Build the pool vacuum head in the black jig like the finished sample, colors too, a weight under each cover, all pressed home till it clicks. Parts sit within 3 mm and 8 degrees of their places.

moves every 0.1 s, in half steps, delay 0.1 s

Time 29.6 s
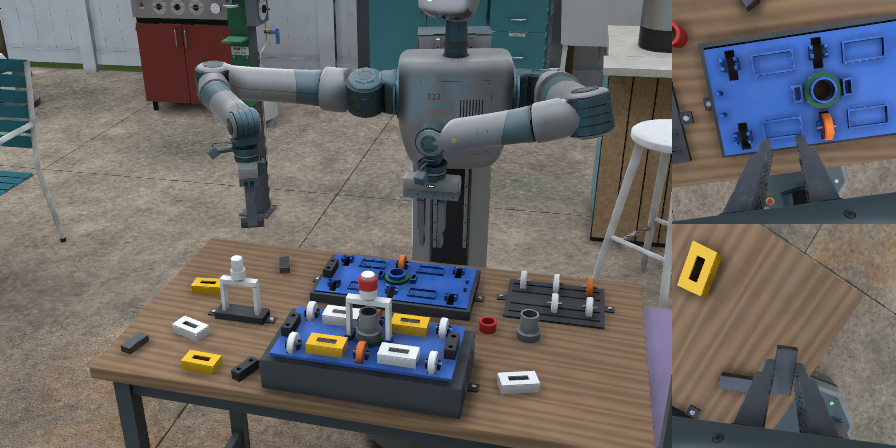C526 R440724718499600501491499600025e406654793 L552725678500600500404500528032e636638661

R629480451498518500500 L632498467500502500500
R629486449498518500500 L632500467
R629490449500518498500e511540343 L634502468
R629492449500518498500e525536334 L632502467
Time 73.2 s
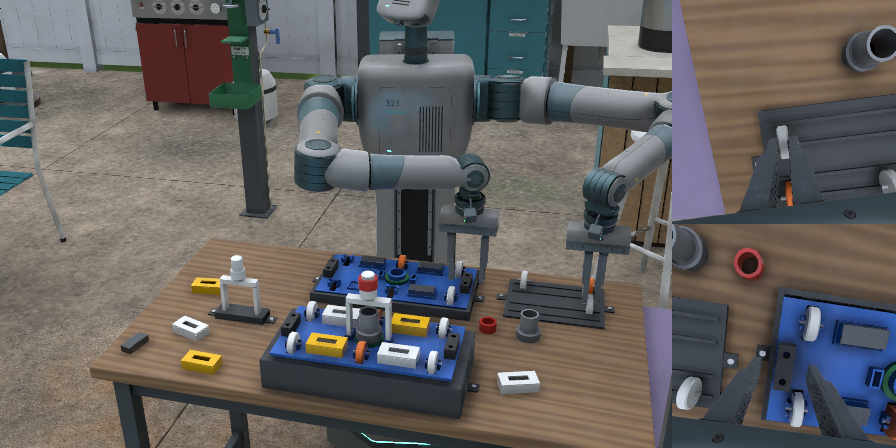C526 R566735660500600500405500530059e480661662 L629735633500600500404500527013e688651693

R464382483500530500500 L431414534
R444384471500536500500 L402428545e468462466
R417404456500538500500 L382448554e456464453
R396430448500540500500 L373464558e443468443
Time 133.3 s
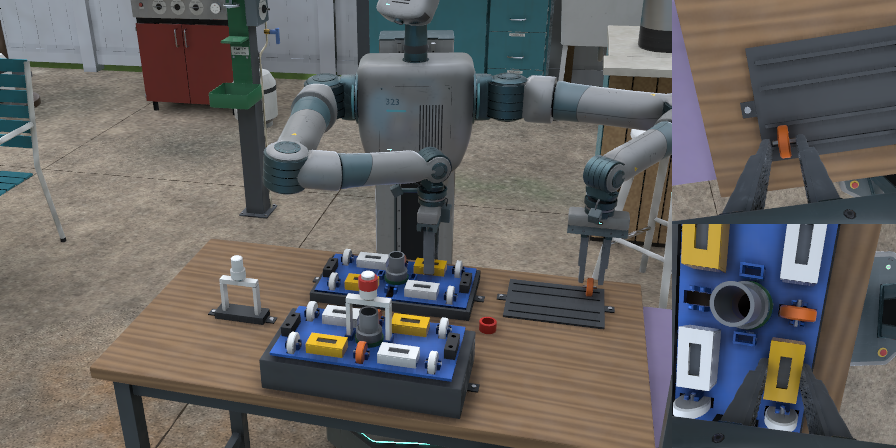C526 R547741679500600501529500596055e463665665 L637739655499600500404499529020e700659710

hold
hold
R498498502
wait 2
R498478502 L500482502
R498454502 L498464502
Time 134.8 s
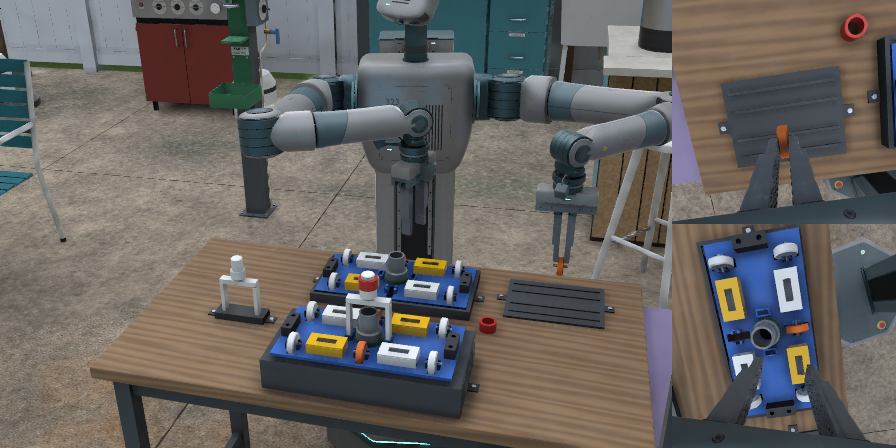C526 R531709674500600500562500579055e446644670 L611722650501600500404501529013e686651689

R366478463500546500500 L355498490e399490396
R364490463500546502500e378498567 L357498494
R363496460500548502500e383502572 L356498498
R363496460500548502500 L356498500
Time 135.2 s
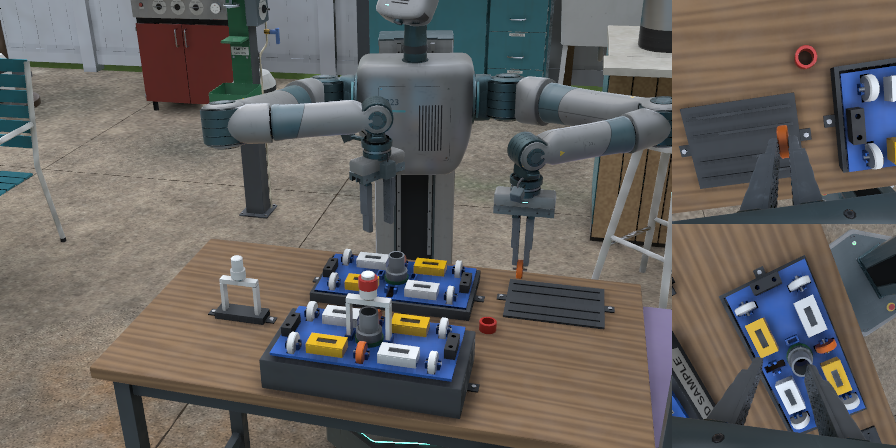C526 R509706668500600500580500559055e425643681 L588722648501600500404501528013e668649672

R363498460500546500500 L357498504
R363498462500546500500 L356498508
R363500462500546500500 L357498512
R363500462500546502500 L359498517e370500444
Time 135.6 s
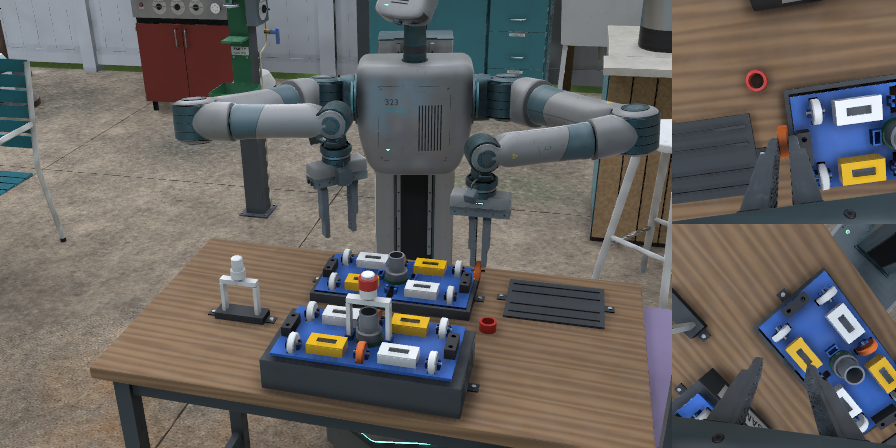C526 R486706661501600500593499536055e408645695 L564722649501600500404501528013e647649660

R365498461500546502500 L360498519e364494453
R365498461500546502500e445506567 L360498523
R365498461500548502500e449506566 L361500527
R365496461500548502500 L364498530
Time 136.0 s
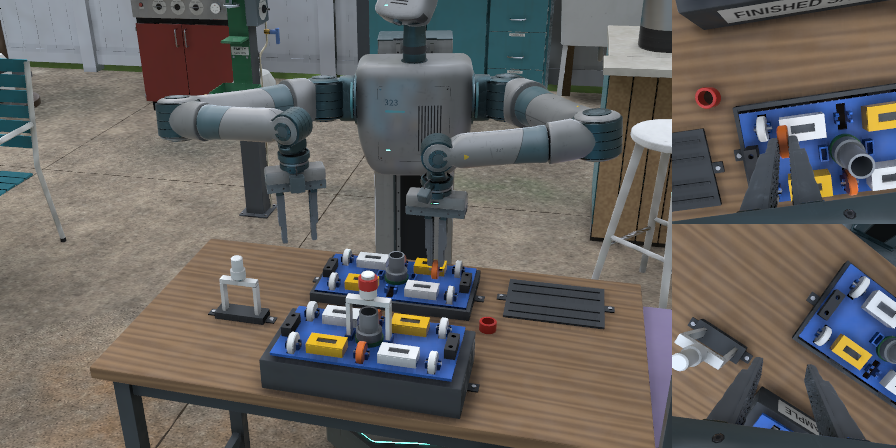C526 R463706654501600501600499510055e397647707 L540722652501600500404501528013e624648652

R365498461500546502500 L376506530
R369498462500546502500 L395516527
R386498467498544502500 L432534518
R411498473498538502500 L468546510
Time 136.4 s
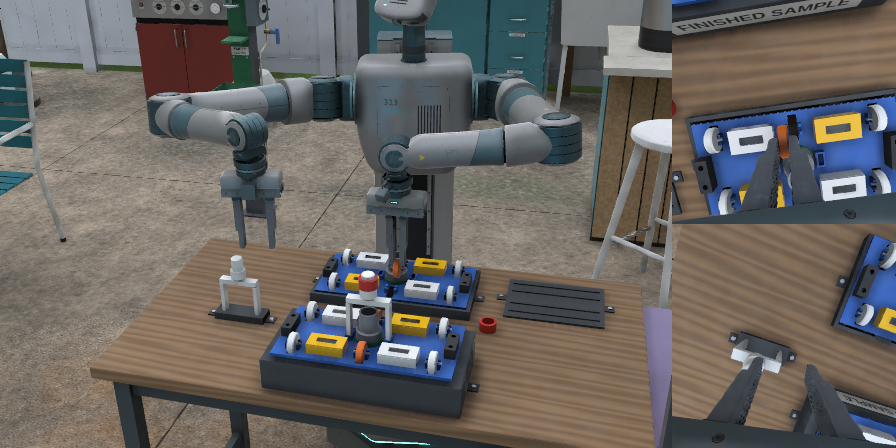C526 R439707647501600501598499480055e392648716 L521726657501600500404501528013e605649650

R446496484498526502500 L493538505
hold
hold
hold
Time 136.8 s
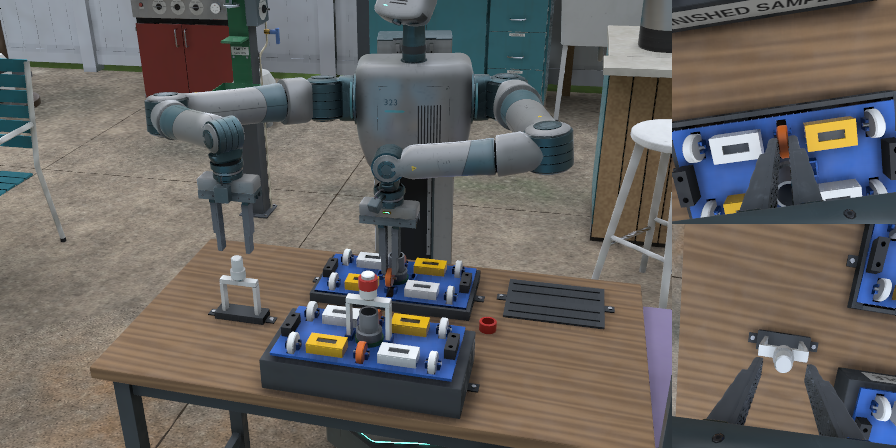C526 R434706645500600500596500472055e390649718 L520730657500600500404500528013e604653650

hold
hold
L502498500
R504498501
R508498501 L504498501
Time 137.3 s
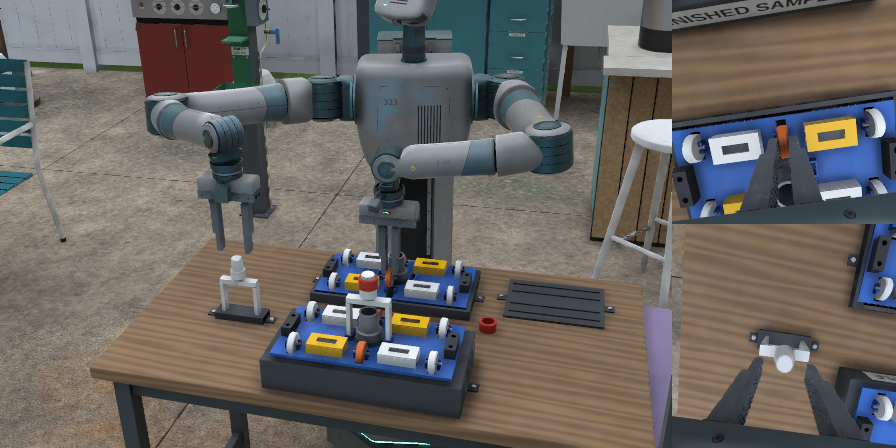C526 R434706645500600500596500472055e390649718 L520730657500600500404500528013e604653650

R508498501 L506498501
hold
hold
hold
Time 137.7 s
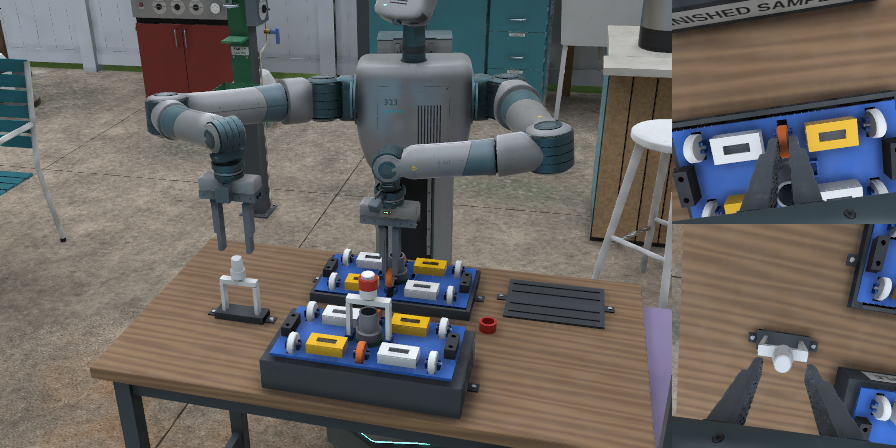C526 R435706645500600500596500472055e391649717 L521730657500600500404500528013e605653650

hold
R500508502500502500500 L502514502
R498522502500506500500 L504528503
R498542502 L504534503
R500556502 L504528503
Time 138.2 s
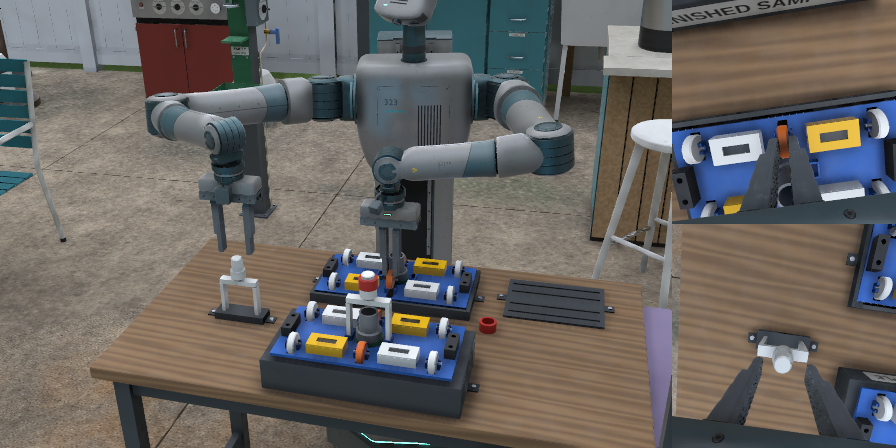C526 R434709645500600500595500470055e390650718 L521733657500600500404500528013e605655650

R502566502e501522496 L502528502
R502566502 L502532502
R504554503 L502536500
R502538500 L502536500
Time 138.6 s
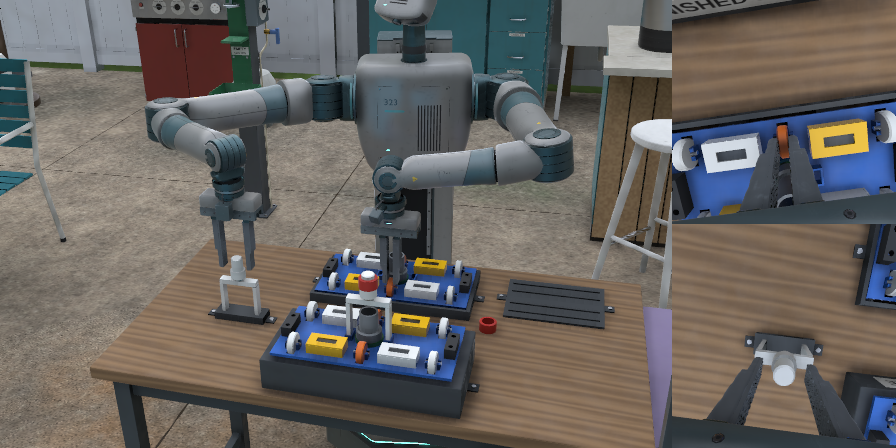C526 R434719645500600500595500469055e390654718 L521738657500600500404500529013e605658650

R502520500 L502534500
L502532500
L502518500
L502504500
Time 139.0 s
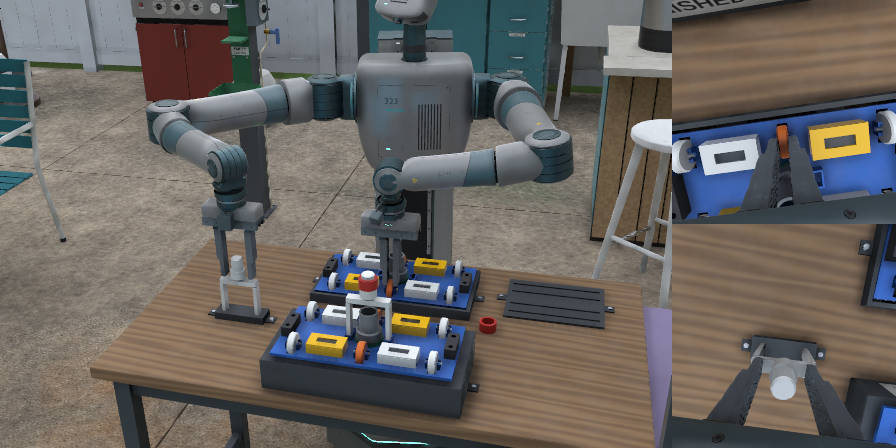C526 R434723645500600500595500469055e390655718 L521738657500600499404500529013e604658650

L504500501
R502496500
hold
L502500500
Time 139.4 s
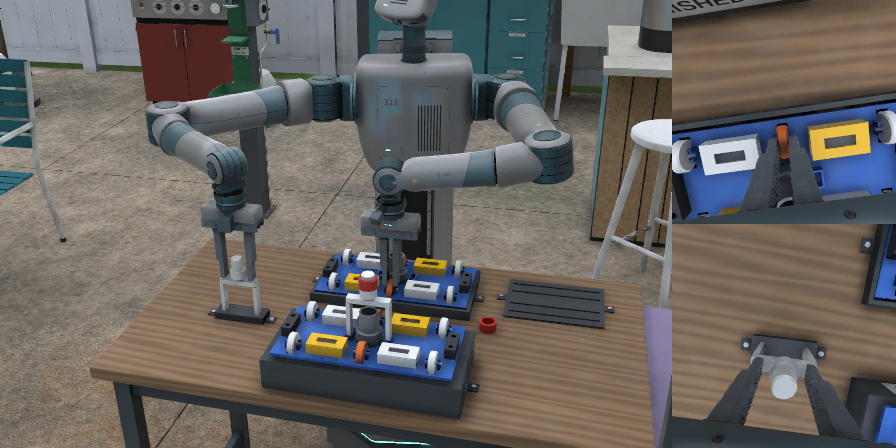C526 R434723645500600500595500469055e390655718 L521738657500600500404500529013e605658650

hold
hold
L502498500500500500500
hold
hold
hold
L502498502
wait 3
R502498502500500500460 L502498502500500500515
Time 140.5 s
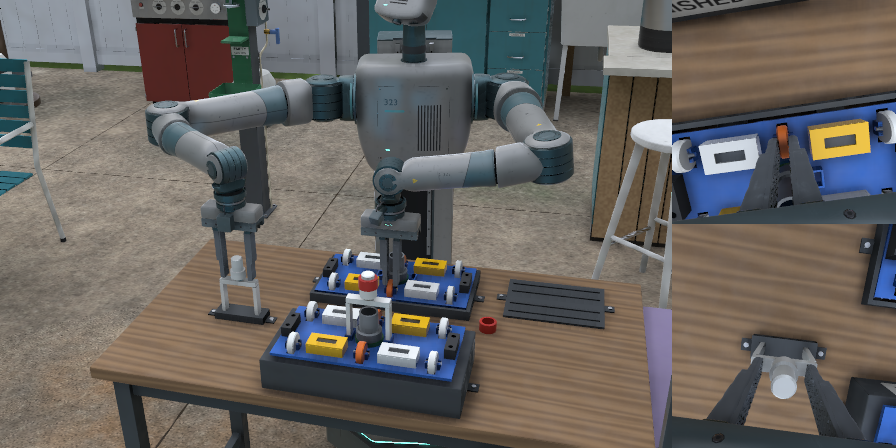C526 R434723645500600500595500469055e390655718 L521738657500600500404500529013e605658650

R502498502500500500460
R502498502500500500463
hold
hold
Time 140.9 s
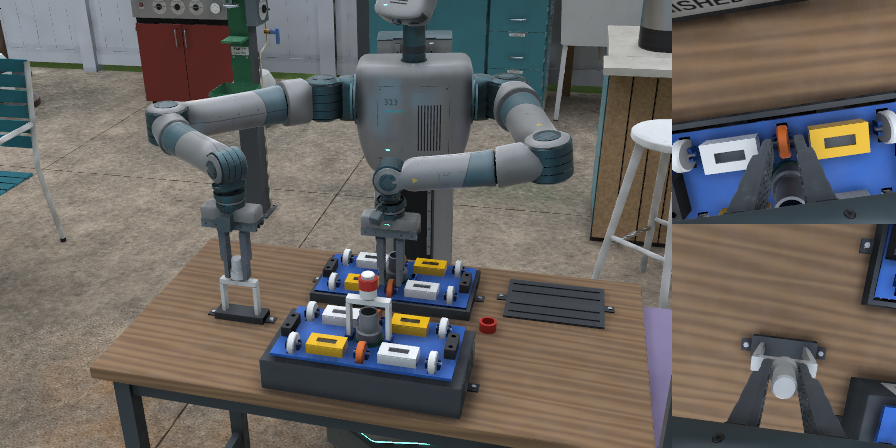C526 R434723645500600500595500469033e390655718 L521738657500600500404500529028e605658650

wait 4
R502498502
hold
hold
R502476502 L502482502
R502452502 L502466500
R506414503 L502450500
R511388504 L509446498
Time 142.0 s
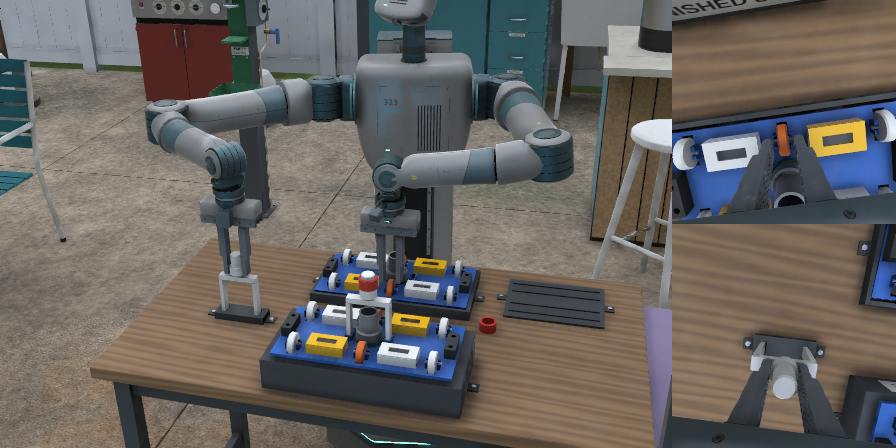C526 R434718645500600500595500469033e390653718 L521734657500600500404500529028e605656650

R521368506 L534450482
R531360510 L568458462
R548362515e523438476 L598474441
R563366520e530434469 L617486430
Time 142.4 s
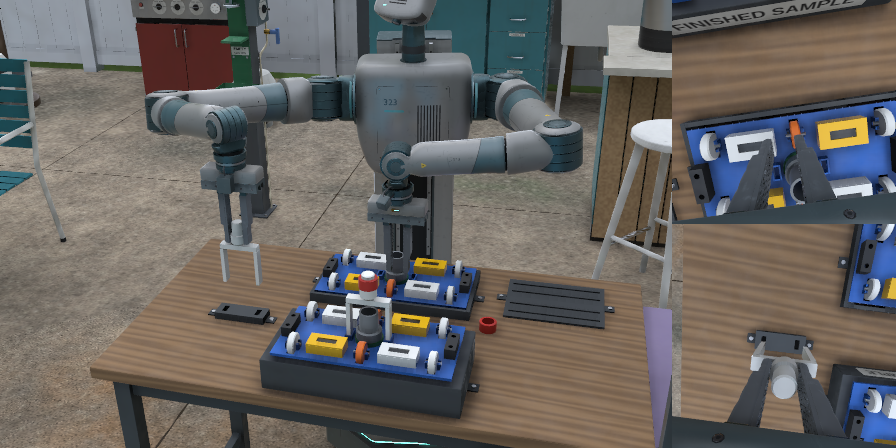C526 R439693646500600500595500469033e392644716 L531726650500600500404500529028e614652651

R581378525502498500500e534430468 L624498425
R596390530e541422467 L626504424
R610408534e545422466 L624510423
R621422539 L624516425
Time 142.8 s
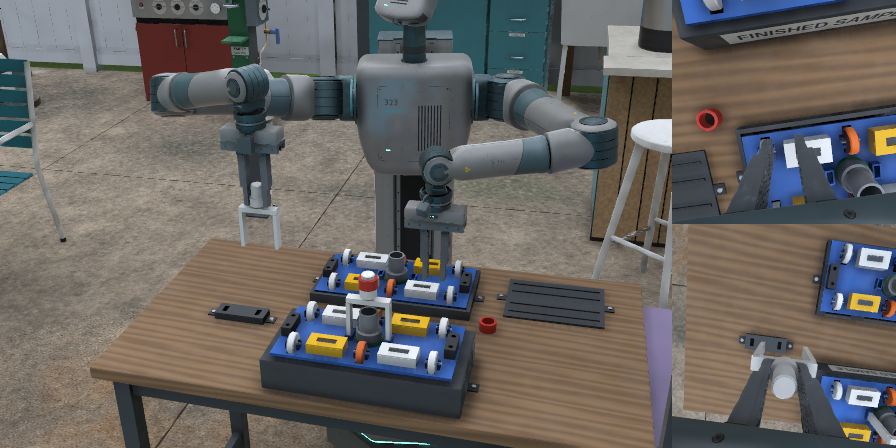C526 R453677650500600500595500470033e398632711 L549727639500600500404500529028e633653654

R629438542500500500500 L623528427
R634452543 L616540432e574524528
R639466542500498500500 L591552446e555526522
R643476543 L562556463
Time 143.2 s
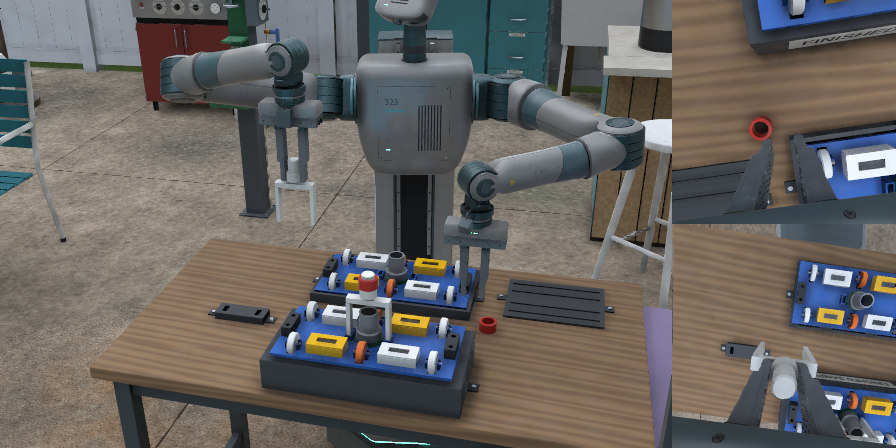C526 R474668657499600500595501470033e407622704 L568733627500600500404500529028e647656659

R644488545 L534542482
R642496545e584460442
R640510544e588466443
R638522544e592474442 L500500502
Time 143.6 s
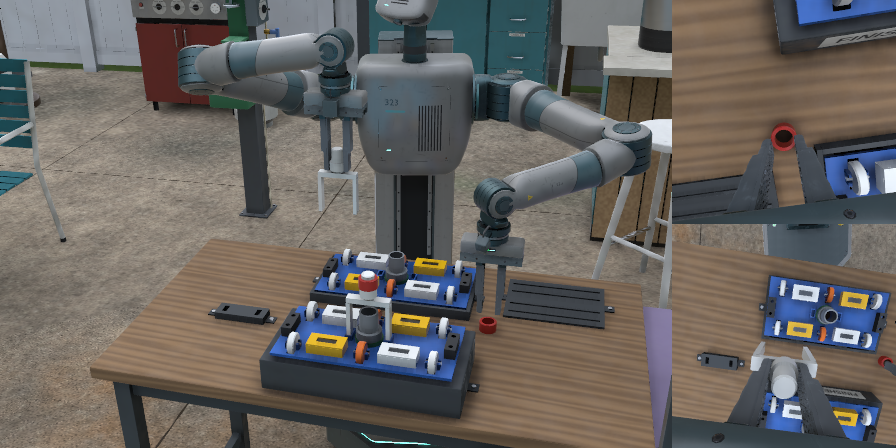C526 R498667664499600500596501471033e421615694 L572738624500600500404500529028e649659660

R631544540e590490439
R621566539e589504439
R602592533e574530438 L500498502
R580612527500498498500e560560438
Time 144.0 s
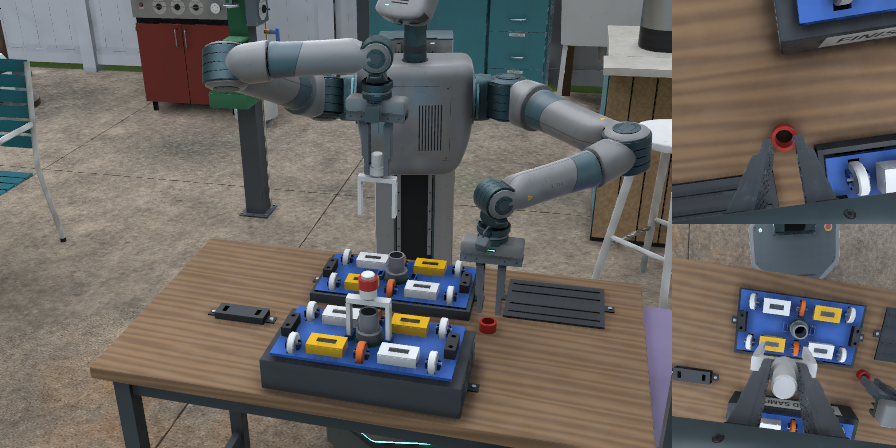C526 R519677670499600500596501471033e436614684 L572739624500600500404500529028e649659660

R552620518
R530618512
R513606506
R503592505
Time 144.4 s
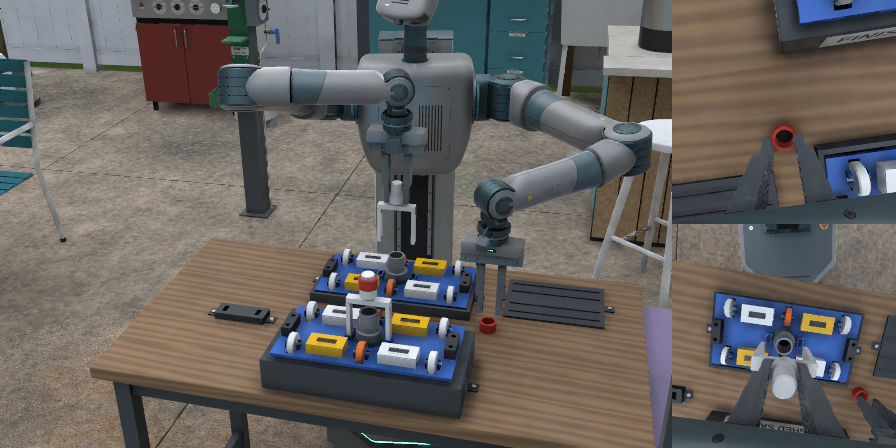C526 R526697672500600501596501472033e442625677 L572739624500600500404500529028e649659660

R499584504
R500576502
R500554502
R500528502
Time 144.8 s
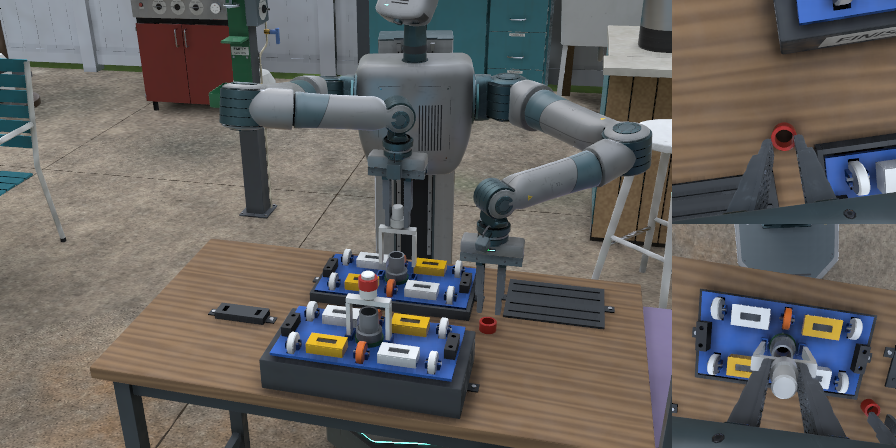C526 R526710672500600501596500472033e442633674 L572738624500600500404500529028e649659660

hold
hold
hold
hold
hold
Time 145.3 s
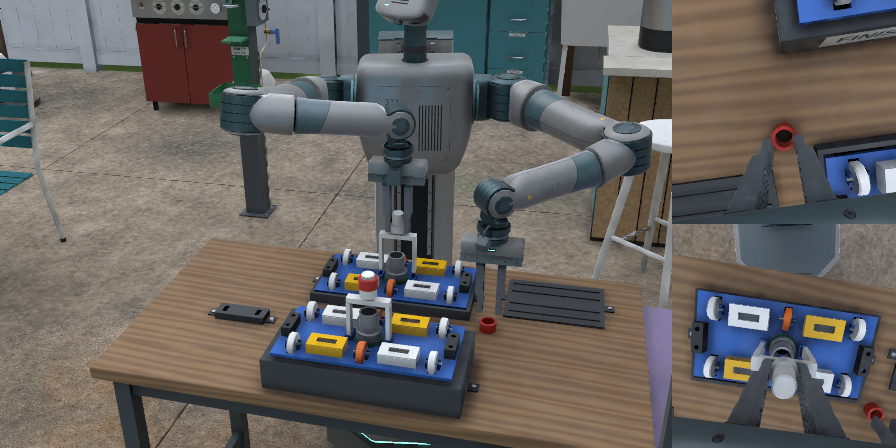C526 R526711672500600500596500472033e442634674 L572738624500600500404500529028e649659660

hold
R496498501 L496498501
hold
hold
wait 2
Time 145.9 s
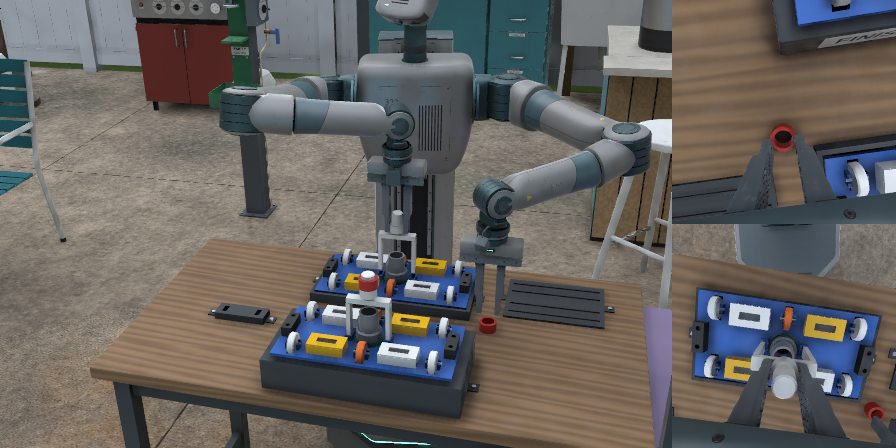C526 R526711672500600500596500472033e441634674 L572738624500600500404500529028e648659660

R498500500500502500500 L502498502500498500528
R498504498 L504500503
R496510497
R498516500 L502502502
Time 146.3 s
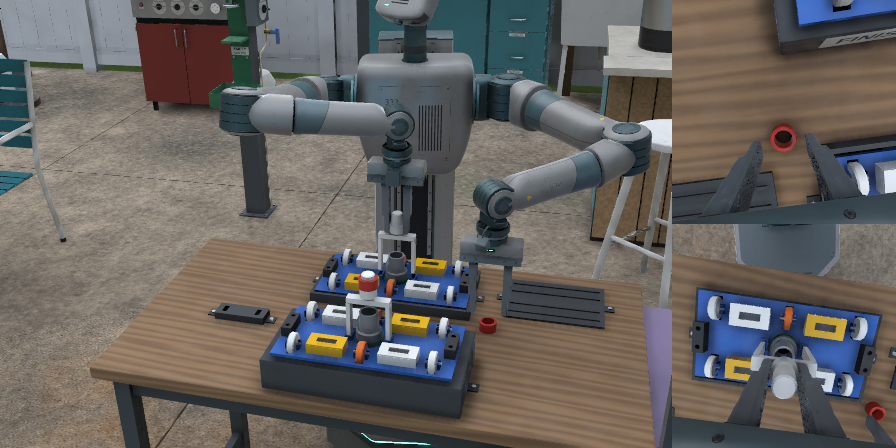C526 R525712671500600501596500471033e441635674 L572739624500600500404500528056e649659660

R498520502
R500520502 L500504502
R500522502 L500508502
R500524502 L500518502
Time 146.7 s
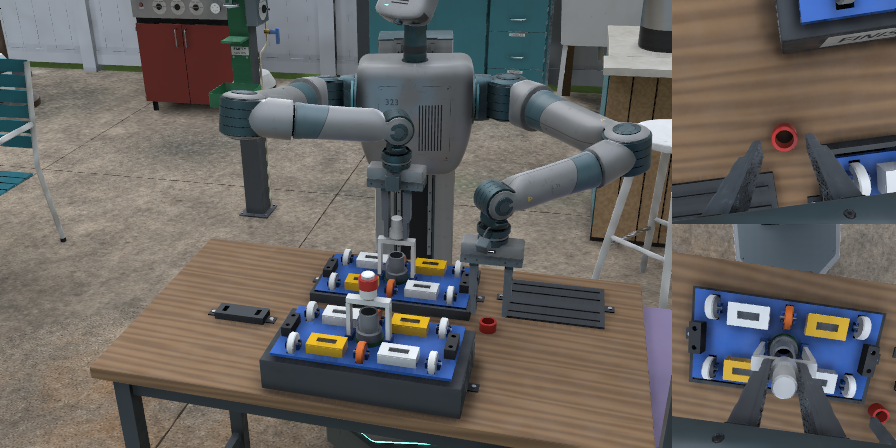C526 R525715671500600501596500471033e441637673 L572739624500600500404500528056e649660660

L500532502
R500508502 L500542502
L500542502
L500534502
